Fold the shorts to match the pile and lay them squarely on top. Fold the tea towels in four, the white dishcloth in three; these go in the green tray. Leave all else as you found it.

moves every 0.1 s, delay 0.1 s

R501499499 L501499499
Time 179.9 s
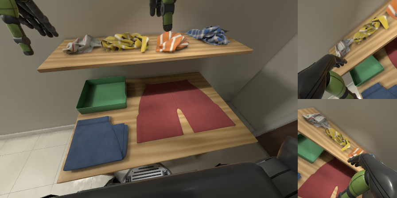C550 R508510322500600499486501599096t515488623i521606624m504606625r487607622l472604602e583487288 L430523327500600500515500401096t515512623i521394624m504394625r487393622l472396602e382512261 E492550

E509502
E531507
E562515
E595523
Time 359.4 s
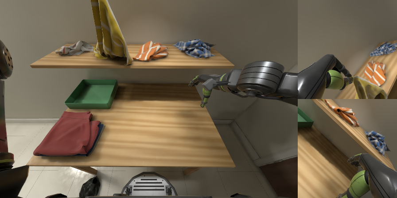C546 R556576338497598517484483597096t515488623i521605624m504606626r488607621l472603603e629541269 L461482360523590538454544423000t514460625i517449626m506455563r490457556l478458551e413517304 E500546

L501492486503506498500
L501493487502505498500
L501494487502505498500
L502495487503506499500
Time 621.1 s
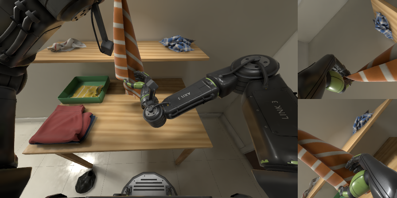C546 R482563352418500558558500582052t515513624i521580626m504581626r487580621l472583609e572537316 L481489359468492594406517469000t512462623i519452625m504454625r487453621l472451610e409530307 E500546

hold
hold
hold
hold
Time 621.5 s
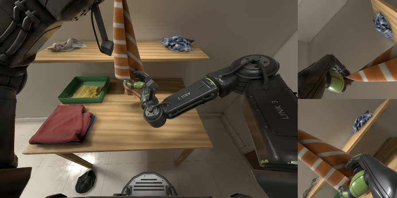C546 R482563352418500558558500582052t515513624i521580626m504581626r487580621l472583609e572537316 L481489359468492594406517469000t512462623i519452625m504454625r487453621l472451610e409530307 E500546

hold
hold
hold
hold
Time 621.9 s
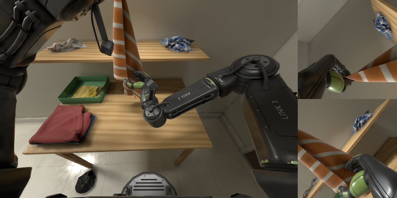C546 R482563352418500558558500582052t515513624i521580626m504581626r487580621l472583609e572537316 L481489359468492594406517469000t512462623i519452625m504454625r487453621l472451610e409530307 E500546

hold
hold
hold
hold
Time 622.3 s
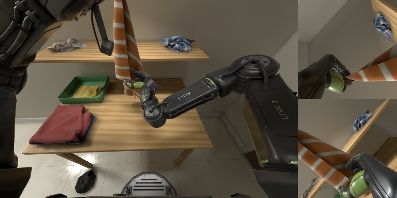C546 R482563352418500558558500582052t515513624i521580626m504581626r487580621l472583609e572537316 L481489359468492594406517469000t512462623i519452625m504454625r487453621l472451610e409530307 E500546

hold
hold
hold
hold
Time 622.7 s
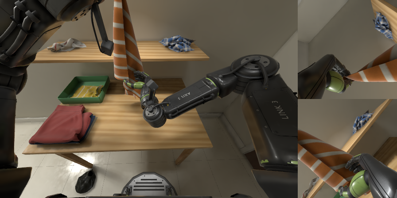C546 R482563352418500558558500582052t515513624i521580626m504581626r487580621l472583609e572537316 L481489359468492594406517469000t512462623i519452625m504454625r487453621l472451610e409530307 E500546

hold
hold
hold
hold
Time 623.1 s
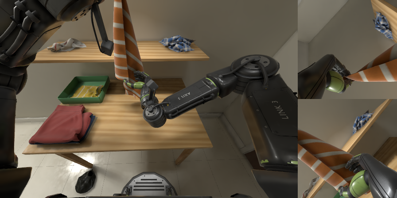C546 R482563352418500558558500582052t515513624i521580626m504581626r487580621l472583609e572537316 L481489359468492594406517469000t512462623i519452625m504454625r487453621l472451610e409530307 E500546

hold
hold
hold
hold
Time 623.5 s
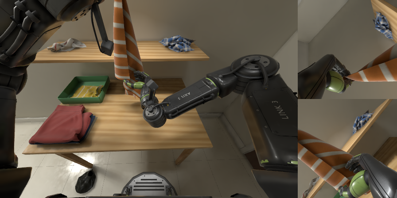C546 R482563352418500558558500582052t515513624i521580626m504581626r487580621l472583609e572537316 L481489359468492594406517469000t512462623i519452625m504454625r487453621l472451610e409530307 E500546

hold
hold
hold
hold
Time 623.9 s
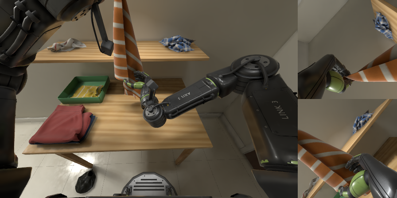C546 R482563352418500558558500582052t515513624i521580626m504581626r487580621l472583609e572537316 L481489359468492594406517469000t512462623i519452625m504454625r487453621l472451610e409530307 E500546

hold
hold
hold
hold
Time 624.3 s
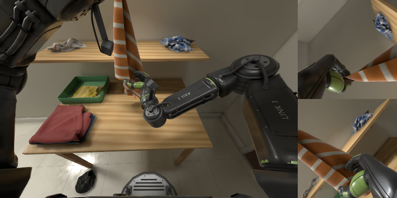C546 R482563352418500558558500582052t515513624i521580626m504581626r487580621l472583609e572537316 L481489359468492594406517469000t512462623i519452625m504454625r487453621l472451610e409530307 E500546

R498499501
R495499504
R493500506
R492500506
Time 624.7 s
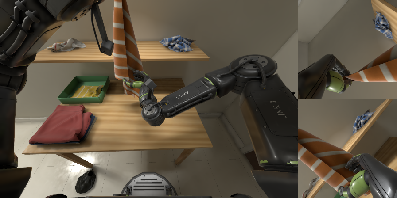C546 R480563354418500558558500582052t515513624i521580626m504581626r487580621l472583609e570537316 L481489359468492594406517469000t512462623i519452625m504454625r487453621l472451610e409531307 E500546

R491499506
R491499507
R491500507
R493500506
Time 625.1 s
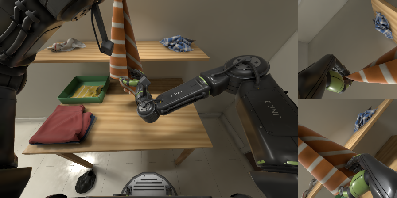C546 R475563357418500558558500582052t515513624i521580626m504581626r487580621l472583609e567537317 L481489359468492594406517469000t512462623i519452625m504454625r487453621l472451610e409530306 E500546

R494500505
R494499504
R497499503
hold
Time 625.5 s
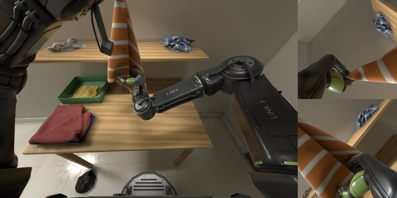C546 R473563360418500558558500582052t515513624i521580626m504581626r487580621l472583609e565538317 L481489358468492594406517469000t513462623i519452625m504454625r487453621l472451610e409530306 E500546

R501499499
hold
hold
hold
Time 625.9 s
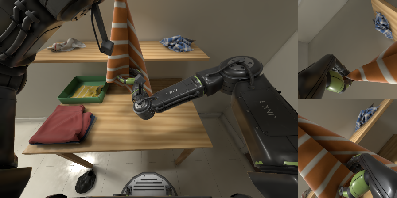C546 R473563360418500558558500582052t515513624i521580626m504581626r487580621l472583609e565538317 L481489358468492594406517469000t513462623i519452625m504454625r487453621l472451610e409530306 E500546

hold
hold
hold
hold
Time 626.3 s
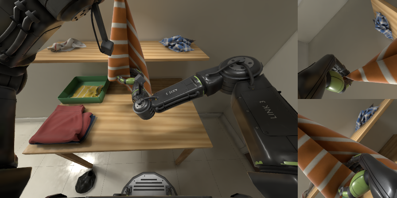C546 R473563360418500558558500582052t515513624i521580626m504581626r487580621l472583609e565538317 L481489358468492594406517469000t513462623i519452625m504454625r487453621l472451610e409530306 E500546

hold
hold
hold
hold
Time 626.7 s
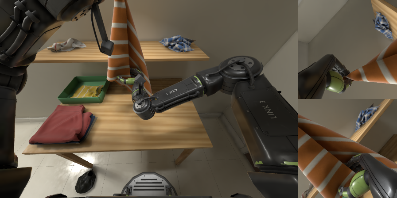C546 R473563360418500558558500582052t515513624i521580626m504581626r487580621l472583609e565538317 L481489358468492594406517469000t513462623i519452625m504454625r487453621l472451610e409530306 E500546

hold
hold
hold
hold
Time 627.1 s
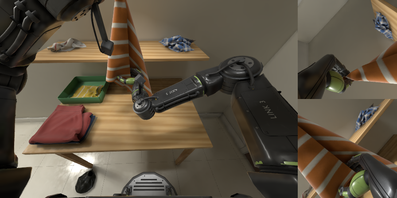C546 R473563360418500558558500582052t515513624i521580626m504581626r487580621l472583609e565538317 L481489358468492594406517469000t513462623i519452625m504454625r487453621l472451610e409530306 E500546

hold
hold
hold
hold
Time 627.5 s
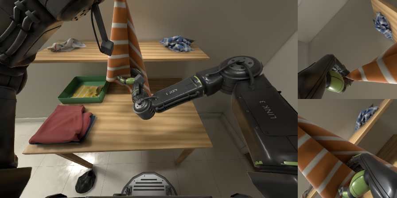C546 R473563360418500558558500582052t515513624i521580626m504581626r487580621l472583609e565538317 L481489358468492594406517469000t513462623i519452625m504454625r487453621l472451610e409530306 E500546

hold
hold
hold
hold
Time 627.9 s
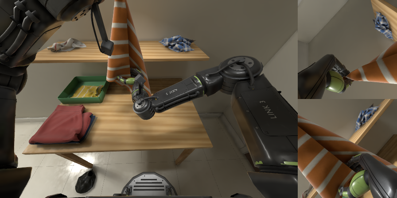C546 R473563360418500558558500582052t515513624i521580626m504581626r487580621l472583609e565538317 L481489358468492594406517469000t513462623i519452625m504454625r487453621l472451610e409530306 E500546

hold
hold
hold
hold
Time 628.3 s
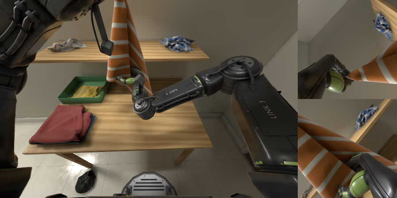C546 R473563360418500558558500582052t515513624i521580626m504581626r487580621l472583609e565538317 L481489358468492594406517469000t513462623i519452625m504454625r487453621l472451610e409530306 E500546

hold
hold
hold
hold
hold
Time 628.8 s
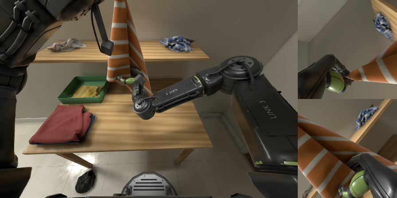C546 R473563360418500558558500582052t515513624i521580626m504581626r487580621l472583609e565538317 L481489358468492594406517469000t513462623i519452625m504454625r487453621l472451610e409530306 E500546

hold
hold
hold
hold
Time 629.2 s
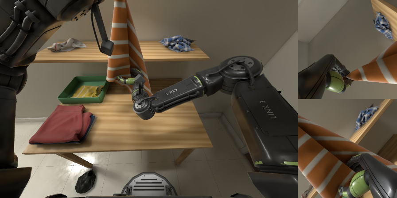C546 R473563360418500558558500582052t515513624i521580626m504581626r487580621l472583609e565538317 L481489358468492594406517469000t513462623i519452625m504454625r487453621l472451610e409530306 E500546

hold
hold
hold
R500498499t500505500i500495500m500495500r500495500l500495500
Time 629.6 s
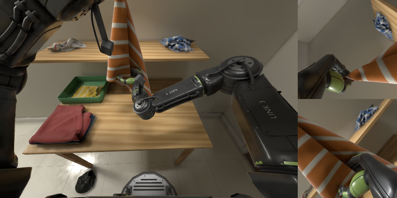C546 R473563360418500558558500582052t515513624i521580626m504581626r487580621l472583609e565538317 L481489358468492594406517469000t513462623i519452625m504454625r487453621l472451610e409530306 E500546

R500497500
R500496500t500505500i500495500m500495500r500495500l500495500
R501496500t500504500i500494500m500495500r500495500l500495500
R501497500t500504500i500494500m500495500r500495500l500495500
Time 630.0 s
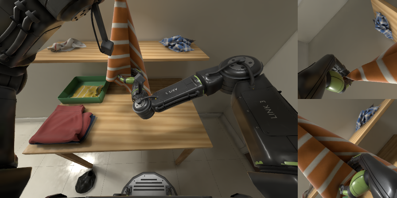C546 R473563360418500558558500582042t515518624i521575626m504575626r487575621l472577609e565537317 L481489358468492594406517469000t513462623i519452625m504454625r487453621l472451610e409530306 E500546

R500497500t500504500i500494500m500494500r500495500l500495500
Rt500504500i500494500m500494500r500495500l500495500
Rt500504500i500494500m500494500r500495500l500495500
Rt500504500i500494500m500494500r500495500l500495500
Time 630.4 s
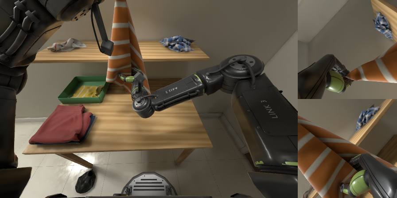C546 R472562360418500558558500582030t515523624i521567626m504568626r488569621l472571609e565537317 L481489358468492594406517469000t513462623i519452625m504454625r487453621l472451610e409530306 E500546

Rt500504500i500494500m500494500r500495500l500495500
Rt499504500i500494500m500494500r500495500l500495500
Rt499505500i500493500m500494500r500495500l500495500
Rt500505500i500493500m500494500r500495500l500495500
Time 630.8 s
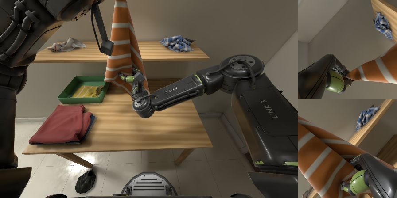C546 R472562360418500558558500582018t515527624i521560626m504560626r488563622l472565609e565537317 L481489358468492594406517469000t513462623i519452625m504454625r487453621l472451610e409530306 E500546

Rt500505500i500493500m500494500r500495500l500495500
Rt500505500i500493499m500494499r500495500l500495500
Rt500505500i500493499m500494500r500495500l500495500
Rt500505500i500494499m500494500r500495500l501495500
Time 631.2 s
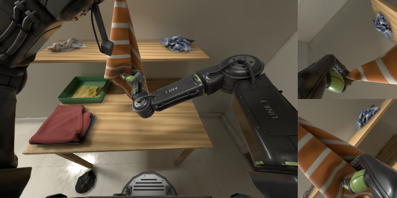C546 R472562360418500558558500582004t515533624i521551626m504553625r487556622l472558609e565537317 L481489358468492594406517469000t513462623i519452625m504454625r487453621l472451610e409530306 E500546

Rt500505500m500495500r500495500l501495500
Rt500506500m500496500r500495500l500495500
Rt500508499r500495500l500495500
Rt500506499r500496500l500496500
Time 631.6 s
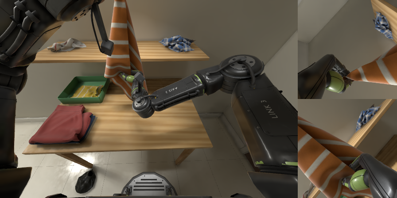C546 R472562360418500558558500582000t515535626i521549625m504548626r487550622l472552609e565537317 L481489358468492594406517469000t513462623i519452625m504454625r487453621l472451610e409530306 E500546

Rt501513496i499494498m500496498
Rt502522492i498489495m501494496
Rt503528489i498486494m501493496
Rm501493496
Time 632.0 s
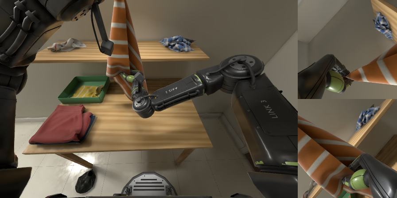C546 R472562360418500558558500582000t514537625i521549625m504547626r487547622l472549609e565537317 L481489358468492594406517469000t513462623i519452625m504454625r487453621l472451610e409530306 E500546

hold
Rt503526489
hold
hold
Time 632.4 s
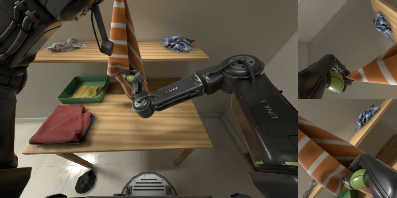C546 R472562360418500558558500582000t515538625i522548625m504548626r487547622l472549609e565537317 L481489358468492594406517469000t513462623i519452625m504454625r487453621l472451610e409530306 E500546

hold
hold
hold
hold
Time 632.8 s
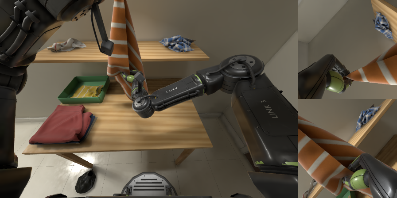C546 R472562360418500558558500582000t515538625i522548625m504548626r487547622l472549609e565537317 L481489358468492594406517469000t513462623i519452625m504454625r487453621l472451610e409530306 E500546

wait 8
R508498499500497500500 L499498499497499498500
R516497500500495500500 L497497499494499496500
R520496500501495500500 L497497499493499495500
R518496500501495500500 L497497499493498495500e501493498
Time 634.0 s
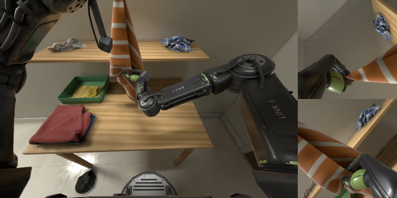C546 R478561361415500553553500585000t515538625i522548625m504548626r487547622l472549609e572536316 L480489359466500594408520467000t513462623i519452625m504454625r487453621l472451610e409529306 E500546

R517495500500494500500 L496497499493498495500
R517496500500494500500 L496497500492498495500
R517495500500494500500 L496497500492498495500
R517495500500494500500 L496498500493498495500
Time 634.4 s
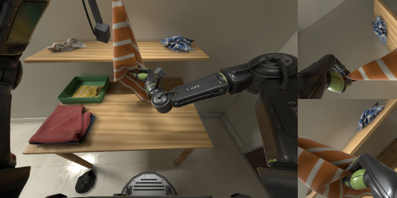C546 R485560361411500545545500589000t515538625i522548625m504548626r487547622l472549609e584534312 L478489359464514592410522462000t513462623i519452625m504454625r487453621l472451610e411526306 E500546

R517495500500494500500 L495497500493498495500
R517495500500494500500 L496497500492498495500
R517494501500494500500 L496497501492498495500
R517494501500494500500 L496497501492498495500
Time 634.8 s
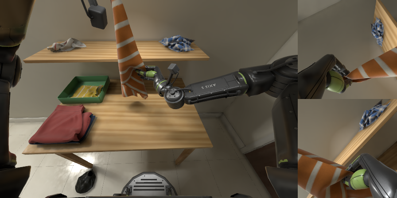C546 R492558361407500537537500593000t515538625i522548625m504548626r487547622l472549609e594533307 L475489360463528589414525456000t513462623i519452625m504454625r487453621l472451610e412524306 E500546

R517494501500494500500 L495497501491498494500
R517493500500494500500 L495497501491498494500
R517493501500493500500 L496498501492498494500
R517492501500493499500 L496497501492497493500
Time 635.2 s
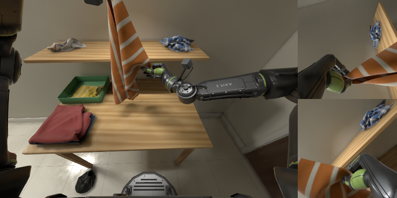C546 R498556361404500529529500596000t515539625i522548625m504548626r487547622l472549609e602534302 L474489361463541584417526451000t513462623i519452625m504454625r487453621l472451610e414522306 E500546

R517492501501494498500 L496498502492497492500
R516491502501495497500 L495498502493497491500
R515490503501495496500 L495499503494497491500
R515489503501494496500 L495499503493497490500
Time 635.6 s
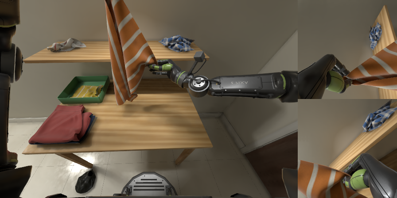C546 R506552362402504519519498598000t515539625i522549625m504548626r487547622l472549609e611534294 L472489362467556576423531443000t513462623i519452625m504454625r487453621l472451610e416520307 E500546

R515488504501494496500 L495500503493497490500
R516488505500494495500 L496501504493497490500
R515487504500494496500 L496501504493497490500
R514486504501494496500 L495501504493497490500
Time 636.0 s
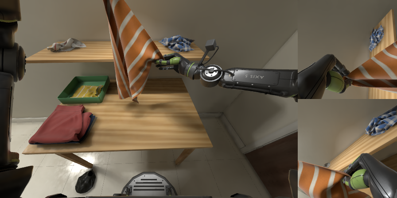C546 R513547364401511510510496599000t515539625i522549625m504548626r487547622l472549609e616534288 L470490364473569567431535436000t513462623i519452625m504454625r487453621l472451610e417520307 E500546

R514487505501494495500 L495502504492497490500
R513487505501494495500 L495502504493497489500
R512487504502496494500 L495502504494497489500
R512487504504498492500 L494502504495496490500
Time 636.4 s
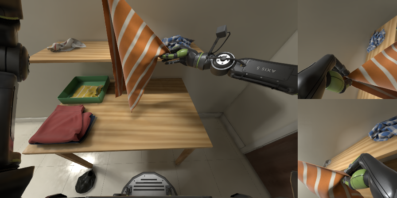C546 R520543367402519502501494600000t515539625i522549625m504548626r487547622l472549609e618535286 L469492366483580558441538429000t513462623i519452625m504454625r487453621l472451610e418521308 E500546

R511486503505499489500 L494504504496496490500
R510485503505500488500 L494505504496496490500
R510485504505500488500 L494506504497496490500
R510486504505501488500 L495506504497496490500
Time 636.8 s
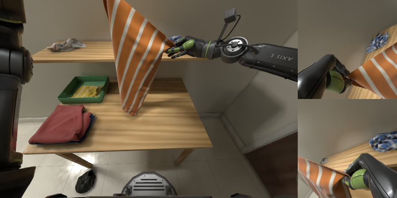C546 R525538369406535503499487599000t514539625i522549625m504548626r487547622l472549609e617527284 L467495368492585552451542423000t513462623i519452625m504454625r487453621l472451610e417524309 E500546

R509486504506501488500 L495507505497496490500
R507485503506500488500 L495507505497496490500
R507486503505500488500 L495508504497496490500
R506486503505501488500 L495508503497496490500
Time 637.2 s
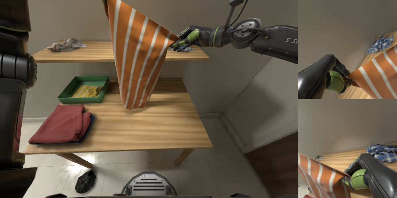C546 R530533371414551507496479598000t514539625i522549625m504548626r487547622l472549609e615520282 L466499371502588547463545419000t513462624i519452625m504454625r487453621l472451610e416529310 E500546

R504487502505501489500 L496508503497496490500
R503488502505501489500 L497507503497496491500
R503488502505502489500 L498507503498497493500
R503488501505504491500 L498507502500497495500
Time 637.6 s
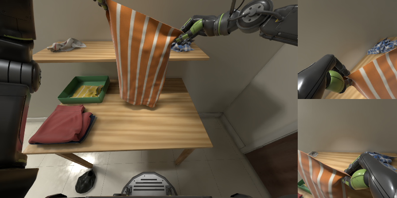C546 R532528373424564513494473596000t514539625i522549625m504548626r487547622l472549609e612513280 L465503373512589544474546415000t513462624i519452625m504454625r487453621l472451610e415533310 E500546

R502489500505505492500e494485495 L498507502501497495500
R501490500505505491500e493486496 L498506501500497495500
R501490501505505491500e492487496 L498507502500497495500
R501490501505505492500e493490497 L498507502500497496500e495508499
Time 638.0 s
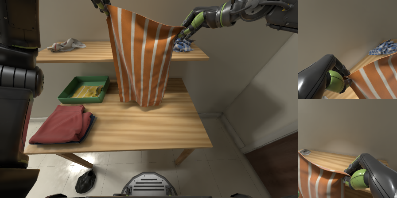C546 R534524374435572524497466594000t514540625i522549625m504548626r487547622l472549609e609507278 L464506374516588545481548414000t513462624i519452625m504454625r487453621l472451610e413538311 E500546

R501490501505504492500e495492498 L498507502500497496500
R501491500505504492500e495493499 L498506501500497496500
R501491500505505492500e495495500 L498506501500497496500
R500491500504504493500e495496501 L499506501500498495500
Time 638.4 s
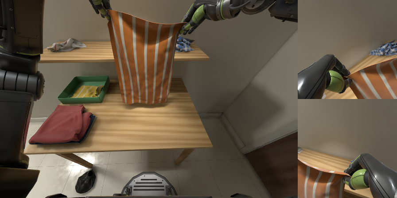C546 R535521376446577533499460592000t514540625i522549625m504548626r487547622l472549609e607503277 L464510376519587546488548413000t513462624i519452625m504454625r487453621l472451610e411541310 E500546

R499492500504504493500e496497503 L499506501501498495500
R499492500504504493500e496498503 L499506501501497496500
R499493500504504493500 L499506501500497497500
R500493500504504493500 L499507501500498496500
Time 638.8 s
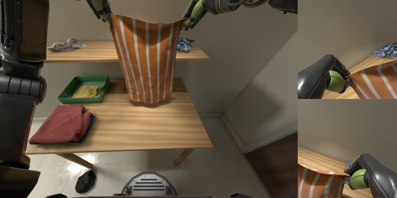C546 R535518377457580541500455589000t514540625i522549625m504548626r487547622l472549609e605502277 L464513377523585547495550413000t513462624i519452625m504454625r487453621l472451610e410544310 E500546

R499492500504504493500 L499506500500498496500
R499493500504504493500e494495502 L499505500500498497500
R499495499 L500503500500498498500
hold
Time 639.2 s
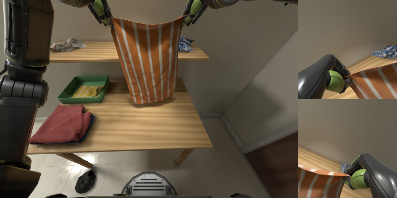C546 R535516377466581547500450587000t514540625i522549625m504547626r487547622l472549609e603499277 L464516378526584548500550413000t513462624i519452625m504454625r487453621l472451610e410548310 E500546

hold
L500499498
hold
hold
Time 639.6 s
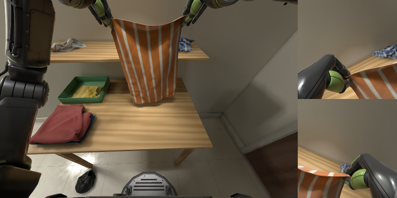C546 R535516377466581547500450587000t514540625i522549625m504547626r487547622l472549609e603499277 L464516377526584548500550413000t513462624i519452625m504454625r487453621l472451610e409548310 E500546

hold
hold
hold
hold
